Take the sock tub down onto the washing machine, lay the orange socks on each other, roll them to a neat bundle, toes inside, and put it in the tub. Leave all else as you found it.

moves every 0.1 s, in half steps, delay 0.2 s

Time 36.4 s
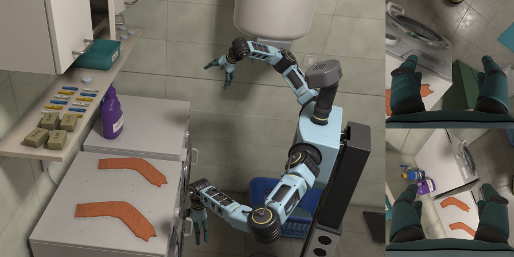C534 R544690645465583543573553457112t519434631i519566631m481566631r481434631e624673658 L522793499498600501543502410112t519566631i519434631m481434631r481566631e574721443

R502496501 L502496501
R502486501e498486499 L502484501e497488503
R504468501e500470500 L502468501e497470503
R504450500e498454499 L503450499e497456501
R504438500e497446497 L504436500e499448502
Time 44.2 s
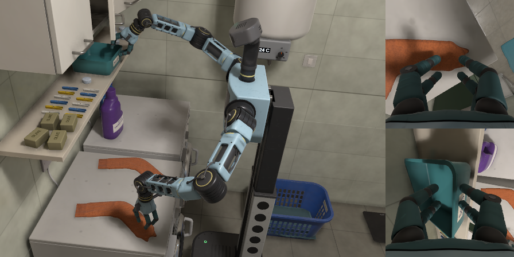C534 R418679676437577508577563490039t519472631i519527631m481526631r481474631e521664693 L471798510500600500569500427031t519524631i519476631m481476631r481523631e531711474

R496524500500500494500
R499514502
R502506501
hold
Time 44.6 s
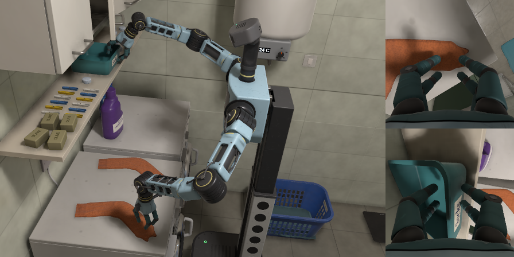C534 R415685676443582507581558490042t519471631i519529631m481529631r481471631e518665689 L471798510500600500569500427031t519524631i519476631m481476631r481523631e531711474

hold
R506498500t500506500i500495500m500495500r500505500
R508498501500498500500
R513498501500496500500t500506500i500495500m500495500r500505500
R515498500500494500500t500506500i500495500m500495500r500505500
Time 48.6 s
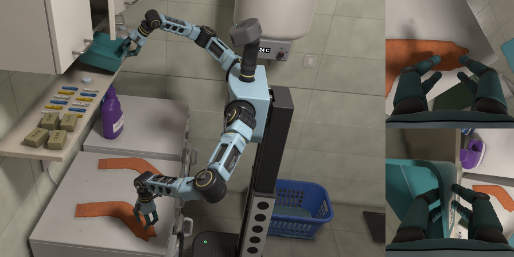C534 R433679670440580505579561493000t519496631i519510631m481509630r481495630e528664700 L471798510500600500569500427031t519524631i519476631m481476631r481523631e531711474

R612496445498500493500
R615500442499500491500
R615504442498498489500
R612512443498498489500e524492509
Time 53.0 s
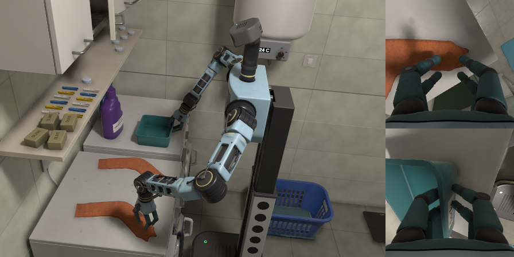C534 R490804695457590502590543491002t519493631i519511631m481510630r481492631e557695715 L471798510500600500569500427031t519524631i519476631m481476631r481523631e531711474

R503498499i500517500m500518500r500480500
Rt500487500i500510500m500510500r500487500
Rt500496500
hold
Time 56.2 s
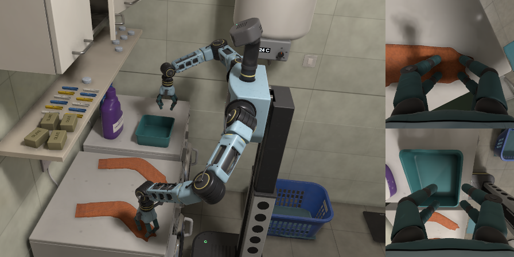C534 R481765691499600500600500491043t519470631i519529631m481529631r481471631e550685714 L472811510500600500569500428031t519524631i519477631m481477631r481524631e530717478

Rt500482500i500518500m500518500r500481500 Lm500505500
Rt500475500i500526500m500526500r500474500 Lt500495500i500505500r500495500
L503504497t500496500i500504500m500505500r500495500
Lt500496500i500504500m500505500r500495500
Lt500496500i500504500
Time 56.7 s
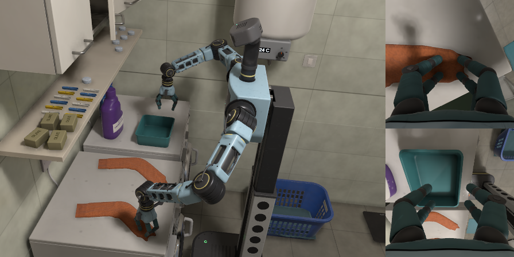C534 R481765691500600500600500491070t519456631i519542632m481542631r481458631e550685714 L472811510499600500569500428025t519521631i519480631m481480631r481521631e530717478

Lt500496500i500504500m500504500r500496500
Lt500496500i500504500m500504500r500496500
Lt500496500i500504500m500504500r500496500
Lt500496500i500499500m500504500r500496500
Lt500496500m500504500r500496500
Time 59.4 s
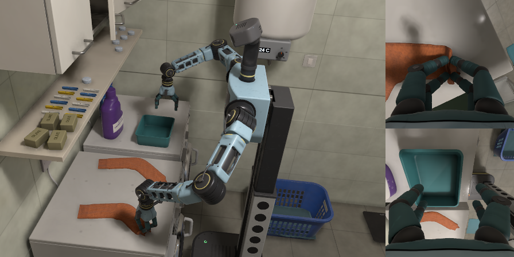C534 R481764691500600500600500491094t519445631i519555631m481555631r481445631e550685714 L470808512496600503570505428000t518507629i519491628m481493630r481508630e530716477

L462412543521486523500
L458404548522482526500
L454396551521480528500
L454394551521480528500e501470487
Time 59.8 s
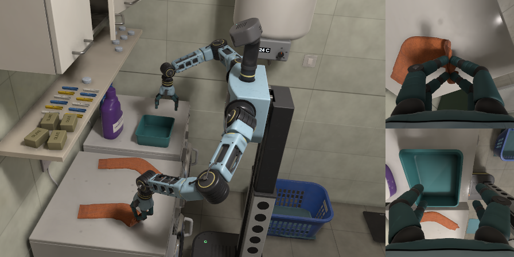C534 R481764691500600500600500491094t519445631i519555631m481555631r481445631e550685714 L464794518483598514572522434000t518507628i519491628m481493630r481508630e533711473

L454394551521480528500
L452396552521478528500
L450396551521478528500
L446396550520478527500
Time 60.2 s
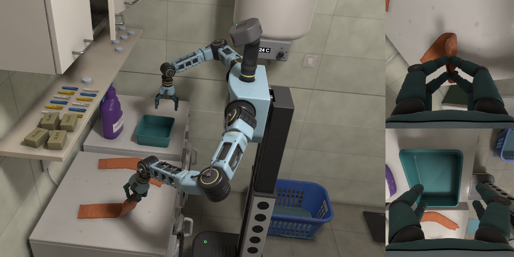C534 R481764691500600500600500491094t519445631i519555631m481555631r481445631e550685714 L455775528465591522574542447000t518507628i519491629m481493630r481508630e533706471

L443398547517478528500
L439398545514478529500
L438398544512478528500
L438400544512478528500
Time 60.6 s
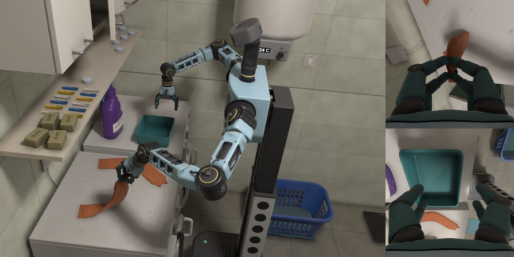C534 R481764691500600500600500491094t519445631i519555631m481555631r481445631e550685714 L444757536447581526572559463000t518507628i519491629m481493630r481508630e531705471

L439404547512478528500
L438410553512480528500
L440426567514486525500
L443444581515492523500
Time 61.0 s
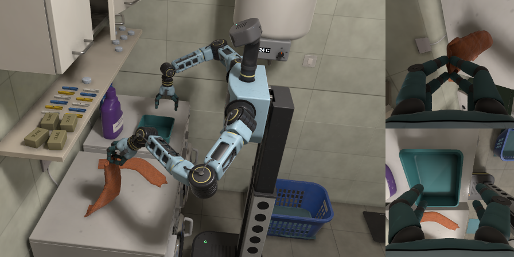C534 R481764691500600500600500491094t519445631i519555631m481555631r481445631e550685714 L434741543433570523566571475000t518507628i519491629m481493630r481508630e525708476

L446464595516498519500e444528573
L448480606515504517500e445526580
L449488613516508515500e448524585
L450492616516508515500e452522589
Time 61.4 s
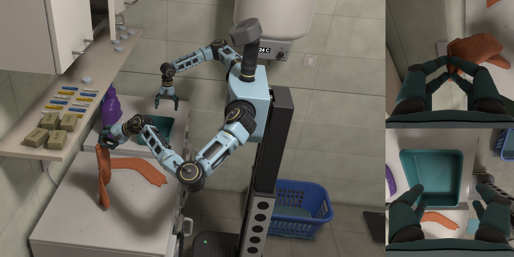C534 R481764691500600500600500491094t519445631i519555631m481555631r481445631e550685714 L422730557423559524557581486000t518507628i519491629m481493630r481508630e515714487

L449490615516508515500
L450492616516508515500
L451492614516510513500
L454494613516510513500
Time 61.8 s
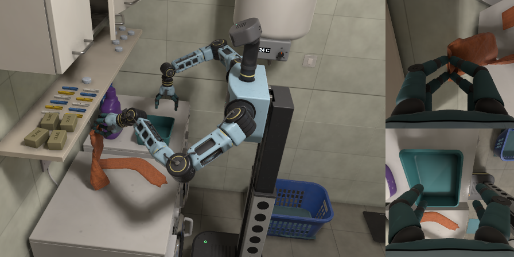C534 R481764691500600500600500491094t519445631i519555631m481555631r481445631e550685714 L411728580419548533549587493000t518507628i519491629m481493630r481508630e506717502

L459496604515508512500
L467500596515506510500
L475502587517506507500
L483506577516506504500
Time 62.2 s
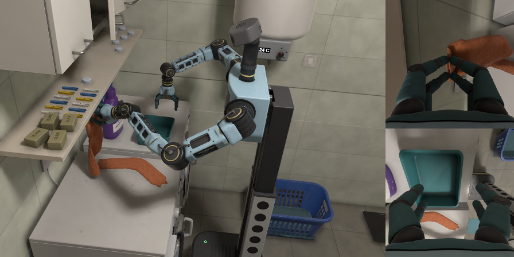C534 R481765692500600500600500491094t519445631i519555631m481555631r481445631e550685714 L402726600418539541542591499000t518506628i519491629m481493630r481507630e500718520

L488508568516506504500
L490508558514506503500
L493508545510504502500
L497506531506504500500
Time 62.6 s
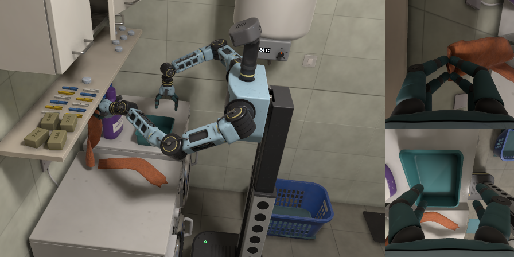C534 R481765692500600500600500491094t519445631i519555631m481555631r481445631e550685714 L398727614418532548540592506000t518506628i519491629m481493630r481507630e499717533

L500502515504502501500
hold
hold
hold
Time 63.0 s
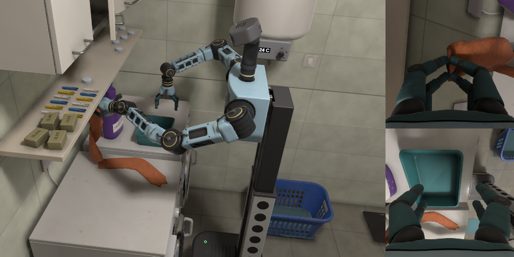C534 R481765692500600500600500491094t519445631i519555631m481555631r481445631e550685714 L397728620419530550539592509000t518506628i519491629m481493630r481507630e499716540

hold
hold
R503498497 L502500494
hold
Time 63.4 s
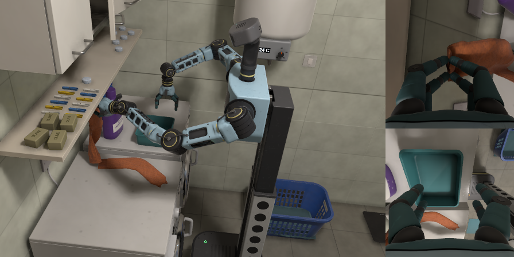C534 R481764691500600500600500491094t519445631i519555631m481555631r481445631e550685714 L397728620419530550539592509000t518506628i519491629m481493630r481507630e499716540

hold
L504498495
hold
hold
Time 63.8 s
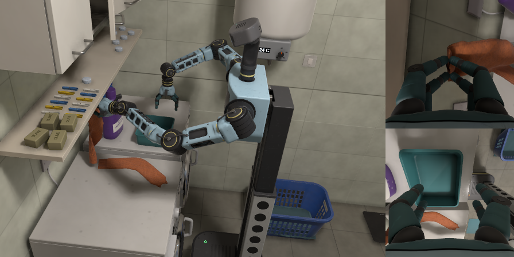C534 R481764691500600500600500491094t519445631i519555631m481555631r481445631e550685714 L397728619419530550539592509000t518506628i519491629m481493630r481507630e499716540

hold
hold
hold
hold
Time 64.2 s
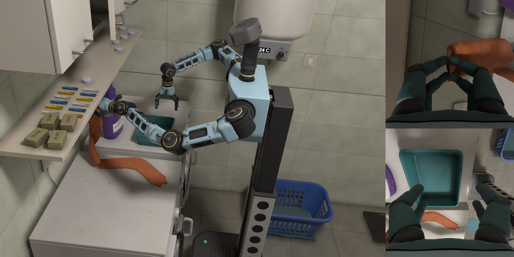C534 R481764691500600500600500491094t519445631i519555631m481555631r481445631e550685714 L397728619419530550539592509000t518506628i519491629m481493630r481507630e499716540

hold
hold
hold
hold
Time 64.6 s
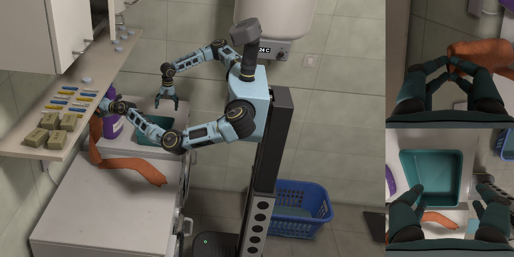C534 R481764691500600500600500491094t519445631i519555631m481555631r481445631e550685714 L397728619419530550539592509000t518506628i519491629m481493630r481507630e499716540

hold
hold
hold
hold
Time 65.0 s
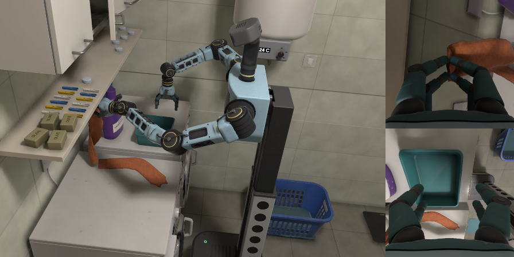C534 R481764691500600500600500491094t519445631i519555631m481555631r481445631e550685714 L397728619419530550539592509000t518506628i519491629m481493630r481507630e499716540

hold
L510504497500502500500
L519512497500504500500
L530524495500508500500
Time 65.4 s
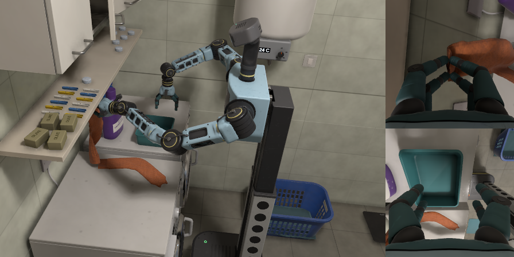C534 R481764691500600500600500491094t519445631i519555631m481555631r481445631e550685714 L397728619419530550539592509000t518506628i519491629m481493630r481507630e499716540

L543534495500510500500e510522469
L553544497498512499500
L560548500494512498500
L566550502491514496500
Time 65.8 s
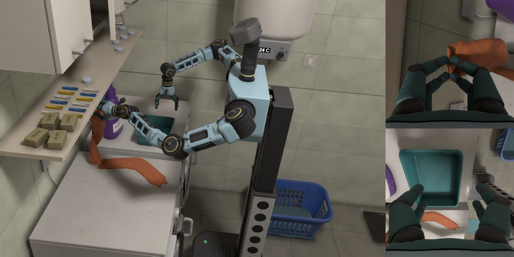C534 R481764691500600500600500491094t519445631i519555631m481555631r481445631e550685714 L402733619421530554540592507000t518506628i519491629m481493630r481507630e500719536

L569546505489514496500
L571542506487512495500
L572536507487512495500
L574528508485512494500
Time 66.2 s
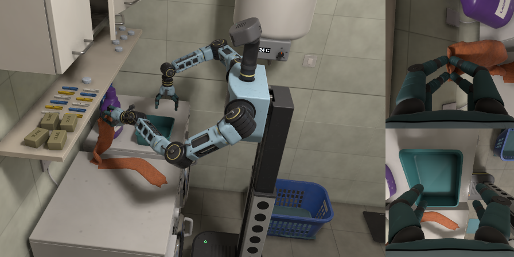C534 R481764691500600500600500491094t519445631i519555631m481555631r481445631e550685714 L414741620426535558542591499000t518506628i519491629m481493630r481507630e503724530

L577520506484512492500
L579514507484512492500
L581512508484512492500e499498480
L578514509482512491500
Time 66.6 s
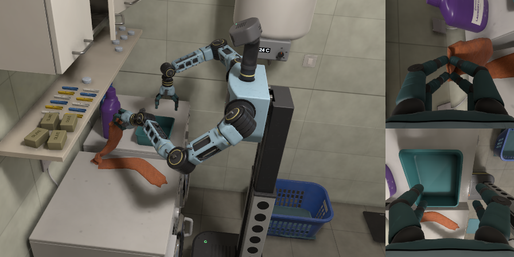C534 R481764691500600500600500491094t519445631i519555631m481555631r481445631e550685714 L427747622432543559545589487000t518507628i519491629m481493630r481507630e506727525

L572518507480512490500
L560532506478512489500
L550546504477512487500
L537560504475512488500
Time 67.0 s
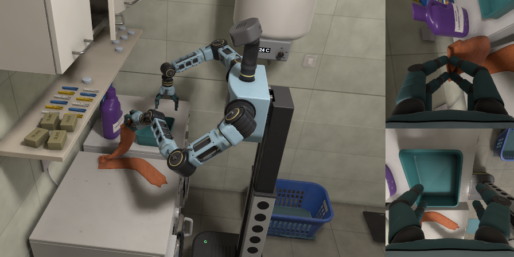C534 R481764691500600500600500491094t519445631i519555631m481555631r481445631e550685714 L440750624439553559548584475000t518507628i519491629m481493630r481507630e506727522

L529568503475514488500
L525572503473514487500
L523574501473514487500
L526570493473512487500
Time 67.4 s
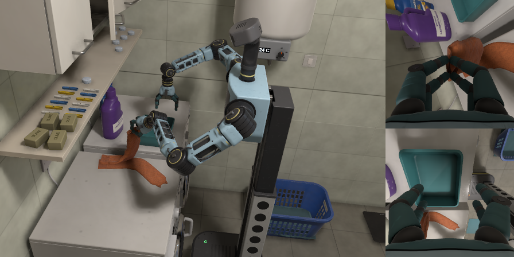C534 R481764691500600500600500491094t519445631i519555631m481555631r481445631e550685714 L446760625446564555551577461000t518507628i519491629m481493630r481507630e506727524

L530566484474510485500
L534560473475506482500
L536556463478504480500
L537552454478500480500e498498495
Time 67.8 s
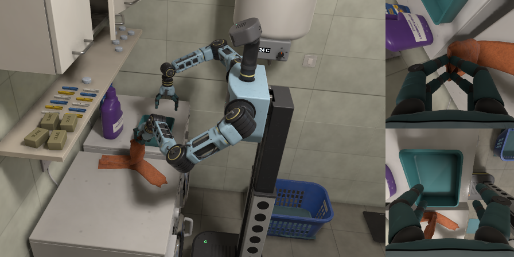C534 R481765691500600500600500491094t519445631i519555631m481555631r481445631e550685714 L451774624457578546554563444000t518507628i519491629m481493630r481507630e505727527

L539552451478500480500
L539552451479500481500
L539552451479500481500
L539552451479500481500
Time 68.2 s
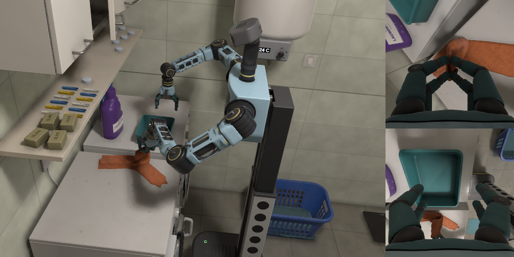C534 R481764691500600500600500491094t519445631i519555631m481555631r481445631e550685714 L458784616467588535560548436000t518507628i519491628m481493630r481507630e505727526

L538552453479500481500
L538552453479500481500
L538552453481500482500
L538550453481500482500
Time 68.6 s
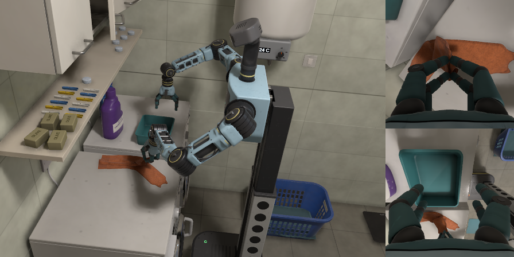C534 R481764691500600500600500491094t519445631i519555631m481555631r481445631e550685714 L465794607477595524564533431000t518507629i519491628m481493630r481507630e507728525

L537544454481500482500
L536538458481500482500
L534532462481500482500
L531528465482500485500
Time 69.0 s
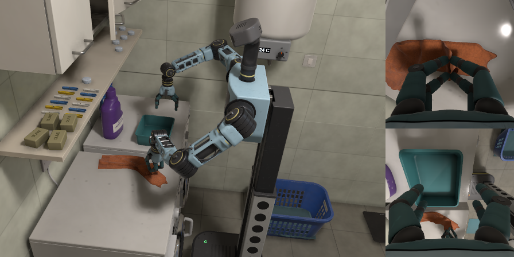C534 R481764691500600500600500491094t519445631i519555631m481555631r481445631e550685714 L471803599488598513567517428000t518507629i519491628m481493630r481507629e508730524

L527522470485500488500
L522516476489500489500
L517512483492500493500
L511506489
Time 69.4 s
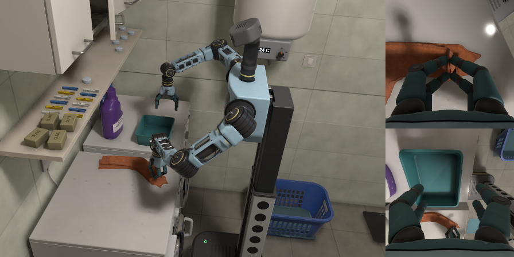C534 R481765691500600500600500491094t519445631i519555631m481555631r481445631e550685714 L476808593497600503568504427000t518507629i519491628m481493630r481507629e509731525

L505502493
hold
hold
hold
hold
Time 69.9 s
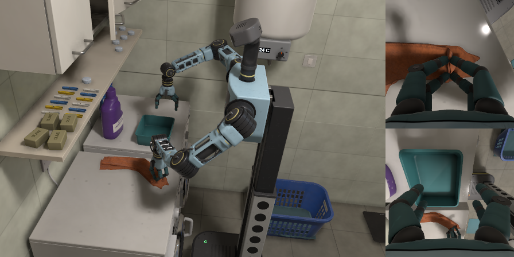C534 R481764691500600500600500491094t519445631i519555631m481555631r481445631e550685714 L478809592500600500568500427000t518507629i519491628m481493630r481507629e509731525

L501496498t500481489i500528481m500530478r500470478
L501494498t500496497i500511494m500512492r500488492
L501488498t500514502i500489502m500488501r500512501
L501482498t500521503i500481503m500479502r500521502
L496468499t500523503i500477503m500476502r500524502
L492458499t500513501i500485502m500484501r500516501
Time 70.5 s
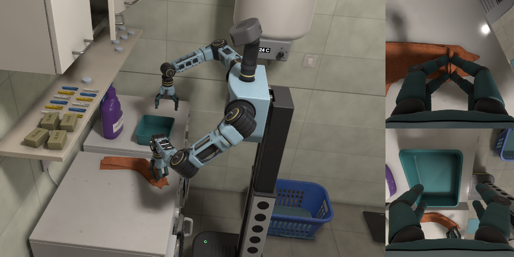C534 R481764691500600500600500491094t519445631i519555631m481555631r481445631e550685714 L478808592499600500568500427006t518512629i519490628m481490629r481510629e509731525

L488454497t500504500i500494500m500493500r500506500e482478497
L488458497t500499500i500499500m500499500e483480500
L492470499
hold
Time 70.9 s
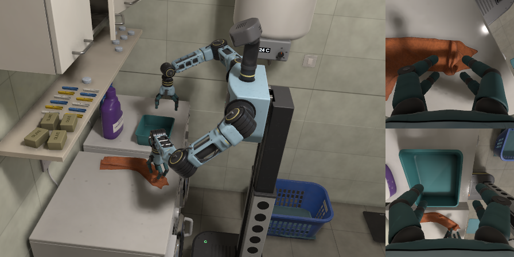C534 R481764691500600500600500491094t519445631i519555631m481555631r481445631e550685714 L476801592499600500568501427042t518529631i519472631m481471631r481529631e508729524

L501494498
hold
hold
L500512506t500506500i500494500m500494500r500506500
L500524515t500507500i500493500m500493500r500507500
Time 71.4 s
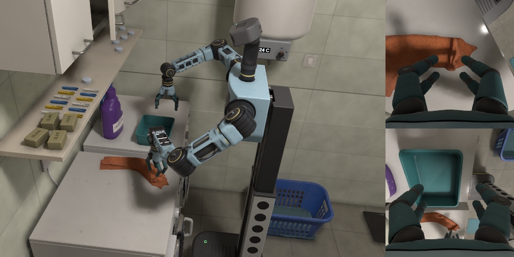C534 R481764691500600500600500491094t519445631i519555631m481555631r481445631e550685714 L475798592500600500568500427040t518528631i519472631m481472631r481528631e506727523

L499538523m500494500
L499546523
L500546517500500500500
L502540507
